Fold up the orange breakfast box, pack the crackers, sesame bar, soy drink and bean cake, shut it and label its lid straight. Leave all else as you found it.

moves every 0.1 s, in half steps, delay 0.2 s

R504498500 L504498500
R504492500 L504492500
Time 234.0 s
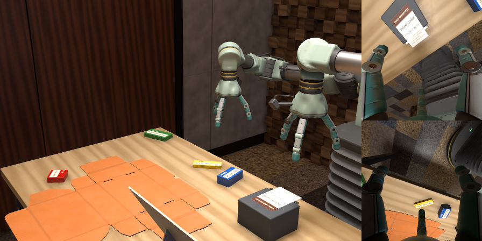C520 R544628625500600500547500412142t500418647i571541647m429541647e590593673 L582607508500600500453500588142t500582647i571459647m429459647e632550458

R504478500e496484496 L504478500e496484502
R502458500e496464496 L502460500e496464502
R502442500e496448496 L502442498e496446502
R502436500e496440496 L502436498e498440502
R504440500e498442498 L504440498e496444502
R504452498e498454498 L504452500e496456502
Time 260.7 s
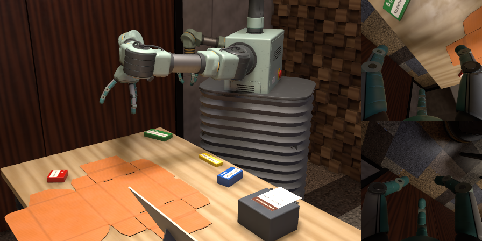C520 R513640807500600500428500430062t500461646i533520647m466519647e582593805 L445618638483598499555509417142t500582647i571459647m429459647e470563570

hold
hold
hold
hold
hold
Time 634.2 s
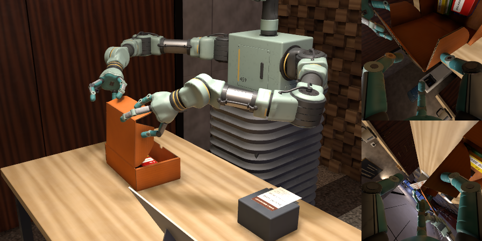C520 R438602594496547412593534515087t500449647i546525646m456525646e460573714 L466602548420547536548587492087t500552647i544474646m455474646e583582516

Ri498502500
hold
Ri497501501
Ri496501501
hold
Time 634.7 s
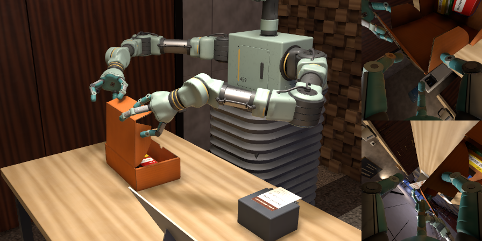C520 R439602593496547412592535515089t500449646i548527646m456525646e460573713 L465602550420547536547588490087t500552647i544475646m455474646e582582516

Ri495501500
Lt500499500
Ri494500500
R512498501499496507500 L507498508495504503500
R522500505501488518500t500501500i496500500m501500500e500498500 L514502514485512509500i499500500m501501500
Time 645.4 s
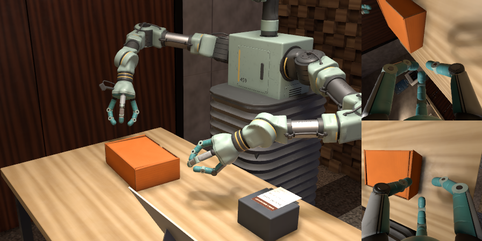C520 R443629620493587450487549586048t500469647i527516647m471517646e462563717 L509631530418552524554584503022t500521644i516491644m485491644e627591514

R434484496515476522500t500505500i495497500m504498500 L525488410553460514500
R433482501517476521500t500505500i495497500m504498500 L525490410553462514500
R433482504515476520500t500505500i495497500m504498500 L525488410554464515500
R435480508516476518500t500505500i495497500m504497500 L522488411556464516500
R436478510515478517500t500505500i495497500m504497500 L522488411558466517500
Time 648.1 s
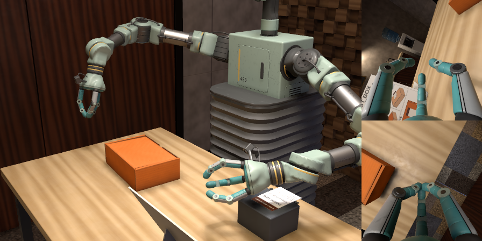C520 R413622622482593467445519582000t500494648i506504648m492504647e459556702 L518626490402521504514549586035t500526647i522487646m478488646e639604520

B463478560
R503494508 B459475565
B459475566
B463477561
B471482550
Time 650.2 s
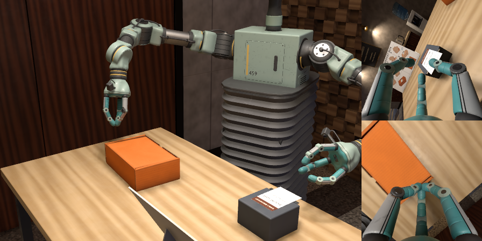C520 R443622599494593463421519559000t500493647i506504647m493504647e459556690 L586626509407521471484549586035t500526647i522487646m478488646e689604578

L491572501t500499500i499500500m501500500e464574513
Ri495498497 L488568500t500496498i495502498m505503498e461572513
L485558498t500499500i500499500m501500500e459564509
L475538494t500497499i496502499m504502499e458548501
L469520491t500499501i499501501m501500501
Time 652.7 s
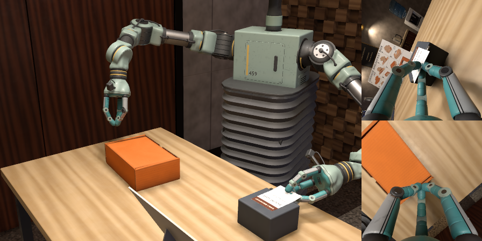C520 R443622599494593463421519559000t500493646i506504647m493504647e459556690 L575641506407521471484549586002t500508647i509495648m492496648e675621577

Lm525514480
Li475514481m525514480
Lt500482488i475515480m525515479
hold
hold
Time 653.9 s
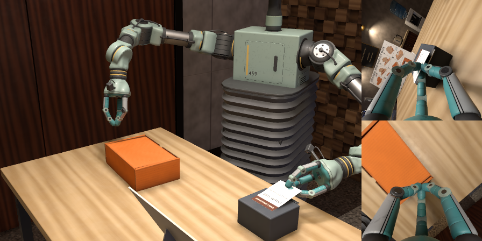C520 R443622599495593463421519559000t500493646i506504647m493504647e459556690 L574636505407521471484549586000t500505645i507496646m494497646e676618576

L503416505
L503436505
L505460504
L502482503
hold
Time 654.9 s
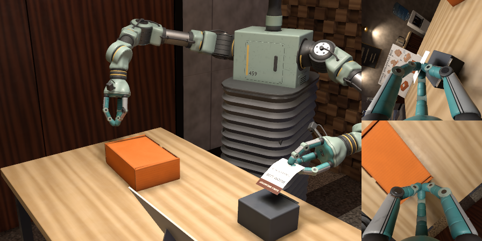C520 R443622599495593463421519559000t500493646i506504647m493504647e459556690 L575620506407521471484549586000t500506645i507496646m494497646e680608573

L403476579502502496500
L412478574502502496500
L424482567503504498500
L434484560503504498500
L436486559
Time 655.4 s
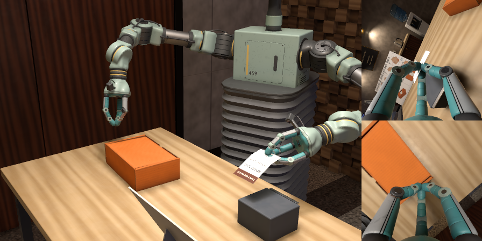C520 R443622599494593463421519559000t500493646i506504647m493504647e459556690 L561617516407523472486548587000t500506645i507496646m494497646e676597567

L423486565502502496500
L408484572502502496500
L396482579502502496500
L391482585502502496500
L389484586502500496500
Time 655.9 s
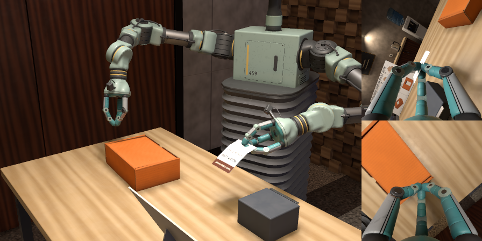C520 R443622599494593463421519559000t500493646i506504647m493504647e459556690 L545615529407526475489547588000t500506645i507496646m494497646e667600565

L390486588502502496500
L390488588503502493500
L390490588503502493500
L388490589503502493500e368516505
L388492589503502493500
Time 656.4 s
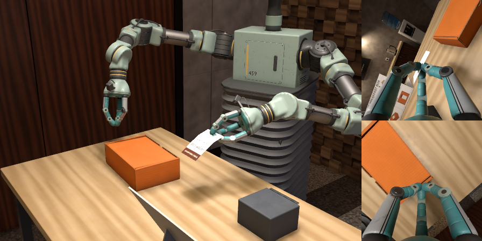C520 R443622599495593463421519559000t500493646i506504647m493504647e459556690 L523613545407529477492545589000t500506645i507496646m494497646e647611563

L388494589503502493500
L388496589502502492500
L389498591504502491500
L390498588504500491500
L391502590505500490500e368486542
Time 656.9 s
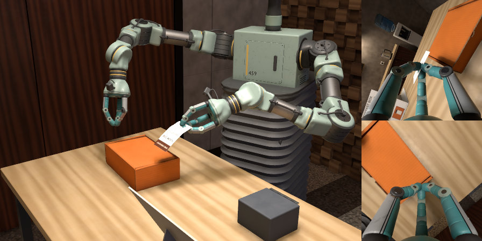C520 R442622599495593463421519559000t500493646i506504647m493504647e459556690 L501612562408534479496544590000t500506645i507496646m494497646e621614566

L391506590504500488500
L391506590504500488500
L398508585504500488500t500487492i481511486m520511486
L427504565504500491500t500488493i482511487m518510487
Lt500486491i480512485m521512484
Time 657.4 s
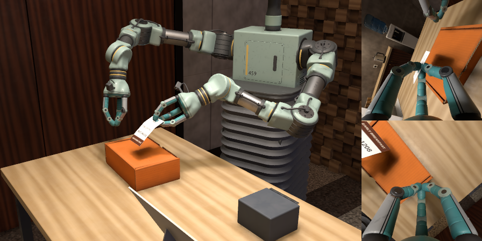C520 R442622599495593463421519559000t500493646i506504647m493504647e459556690 L481613577411541480499542591000t500506645i507496646m494497646e595612574

L486498516t500487492i481511486m519511486
L499498506t500488493i482511488m518511487
hold
hold
hold
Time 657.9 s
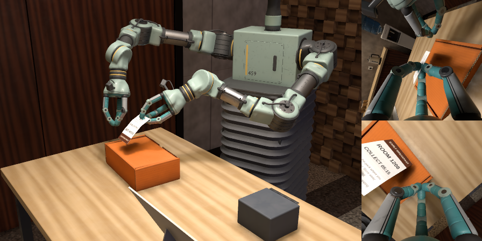C520 R442622599495593463421519559000t500493646i506504647m493504647e459556690 L469614587413546481501540592000t500506645i507496646m494497646e585610580

Li482510487
L504496500
L506496499
hold
hold
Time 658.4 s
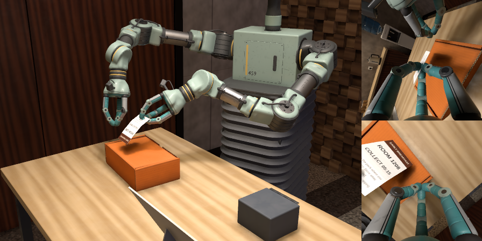C520 R442622599495593463421519559000t500493646i506504647m493504647e459556690 L469615587413546481501540592000t500506645i507496646m494497646e585610580

hold
hold
R506498494 L506518501504498502500
R510500489 L506538501508498505500
R513500483 L508554502509496506500e516540511
R513500480 L508554502509498506500e516540511
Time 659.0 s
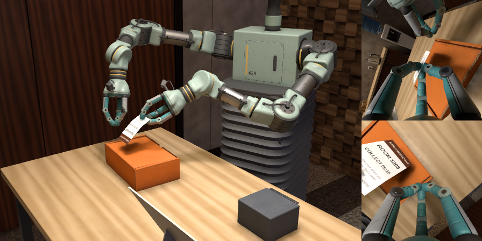C520 R442622599495593463421519559000t500493646i506504647m493504647e459556690 L470616587413545481500539592000t500506645i507496646m494497646e585611580

R513500480 L512552504e518536510
R512500481 L514546508
R512500481 L515540509
R513500480 L516536511
R513502480 L517532508
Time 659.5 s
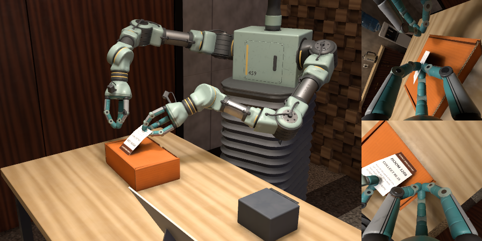C520 R444623595495593463421519559000t500493646i506504647m493504647e460556686 L471625587412544482498535594000t500506645i507496646m494497646e589618582

R513502480 L517530508
R513500480 L514526508
R513500480 L511524507
R512500481 L510524505
R513500483 L509520504
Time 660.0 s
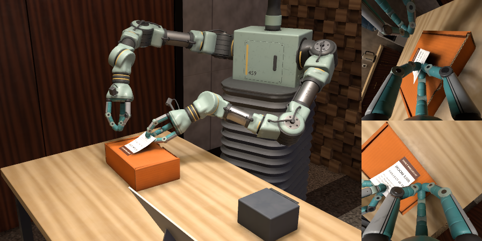C520 R446624591495593463421519559000t500493646i506504647m493504647e461557682 L473633589412544482498535594000t500506645i507496646m494497646e592624584

R510500486 L507514503
hold
hold
L504498502
hold
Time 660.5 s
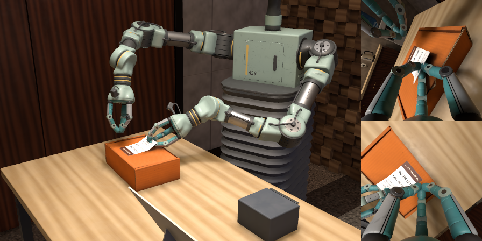C520 R448625588495593463421519559000t500493646i506504647m493504647e462557679 L474637590412544482498535594000t500506645i507496646m494497646e593627585

hold
hold
hold
R506494501
hold
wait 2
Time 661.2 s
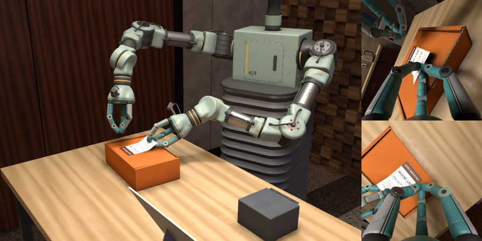C520 R448624588495593463421519559000t500493646i506504647m493504647e462557679 L474637590412544482498535594000t500506645i507496646m494497646e593627585

hold
R514512477
R525526454
R533540437i495497497
R534546434
R527548452
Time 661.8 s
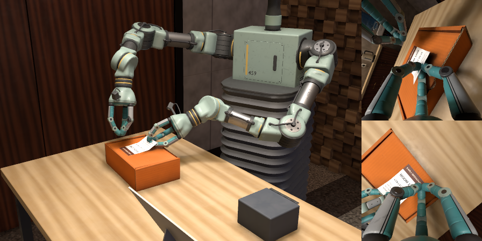C520 R449626585495593463421519559000t500493646i506504647m493504647e463558676 L474637590412544482498535594000t500506645i507496646m494497646e593627585

R516546473
R508540490
R504532500
R503520501
R506506501
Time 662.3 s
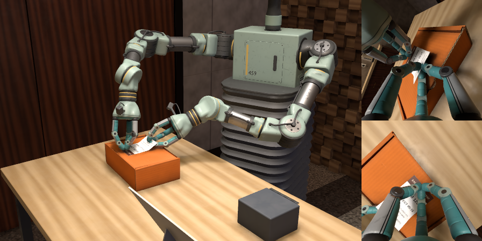C520 R453636576495593463421519559000t500493646i506504647m493504647e466564667 L474637590412544482498535594000t500506645i507496646m494497646e593627585

R507494503
R510482505
R518482510
R524488516
R523504514
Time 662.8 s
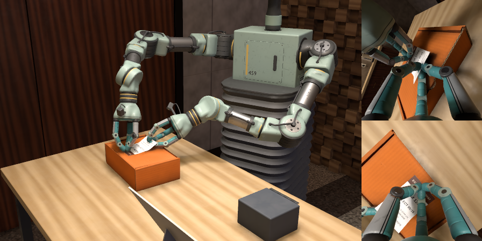C520 R453637577495593463421519559000t500493647i506504647m493503647e466565667 L474637590412544482498535594000t500506645i507496646m494497646e593627585

R516516511
R509518504
R506510501
R506496501m504498498
R507484503i495498497
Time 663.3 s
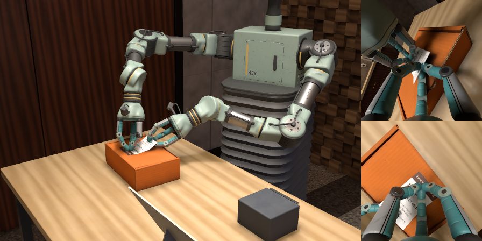C520 R456637578494593463421519559000t500492647i506504647m494503646e465564669 L474637590412544482498535594000t500506645i507496646m494497646e593627585

R515482509
R524486516m504498498
R524500516 L503496501
R518514510
R509516504
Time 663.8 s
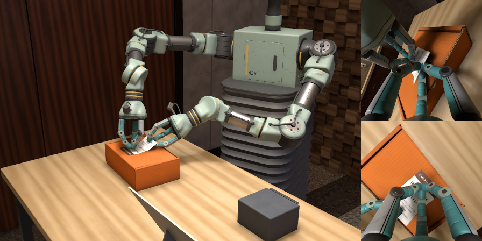C520 R458636580495593463421519559000t500493646i506504647m493504647e465563670 L474637590412544482498535594000t500506645i507496646m494497646e593627585

R506512501
R506498501
R507488503
R515484509t500503498
R523484514 L502496499
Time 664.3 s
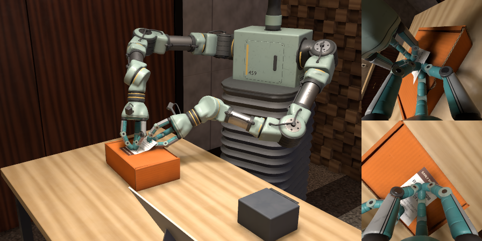C520 R460637580494593463421519559000t500493646i506504647m494504646e464563670 L474637590412544482498535594000t500506645i507496646m494497646e593627585

R523496514
R518510510
R510520505
R507524503 L500498500
R506520501 Lt500486491i480512485m521512484
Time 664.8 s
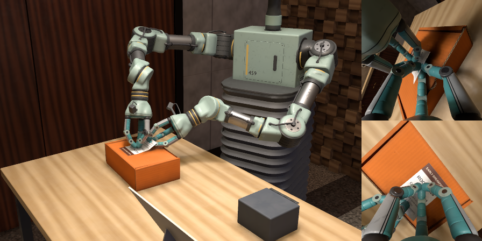C520 R463637582494593463421519559000t500492646i506504647m494503646e464562672 L474637589412544482498535594000t500506645i507496646m494497646e593627585

Ri495498498m502499499 Lt500484490i477513483m524513482
Ri495498498 Lt500482488i475515480m526514479
hold
hold
Ri496498498 Lt500491495i487508491m514508491
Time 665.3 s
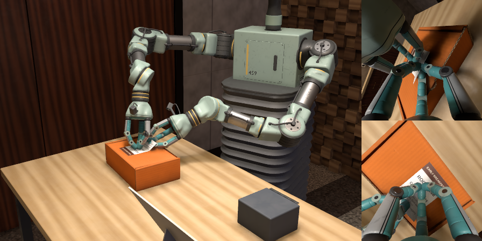C520 R463638582494592462421519559000t500492646i507504646m495503645e464563672 L474637589412544482498535594000t500505645i506496646m494497646e593626585

Rt500503498 L501494502t500501500i500500501m501500500
Rm502500499 Lt500502500i501499500m499499500
Lt500503500i502499500m498498500
Lt500504500i503498499m497497500
Rm501500500 L504496502t500510501i507496499m493495500
Lt500520502i512493500m487491501
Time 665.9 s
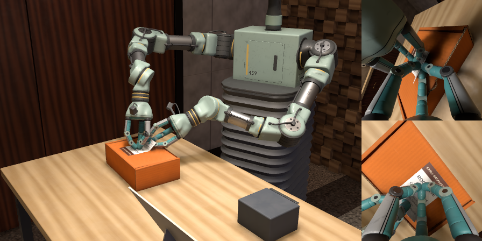C520 R463638582494592462421519559000t500492646i507504646m495503645e464563672 L474637589412544482498535594000t500507645i508495647m492497646e593626585

Lt500523502m486490501
Lt500524503m484488502
Rt500503498 Lt500524504m483485504
Rt500513493i484492490m513494492 Lt500524505i501500500m481483505
Rt500523485i473485477m524487480 Lt500525506m480482506
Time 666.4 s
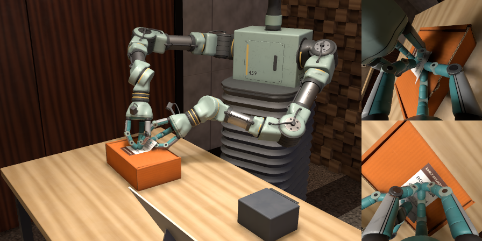C520 R463638582494593463421519559000t500492646i507503646m494503644e464563672 L474636589412544482498535594017t500515642i520488646m489499642e593626585

Rt500528481i467482469m530484473 Lt500525506m479481506
Rt500528481i467482470 Lt500501501i495503498m498495503
Rt500526483i469483474m527485477 L504504491t500478495i485509493m514507496
Rt500526483i468482473m528484476 L505504492502498499500t500466489i474515484m527517485
Rt500500502i499500502m499500503 L502500496t500468486i471517479m531519478
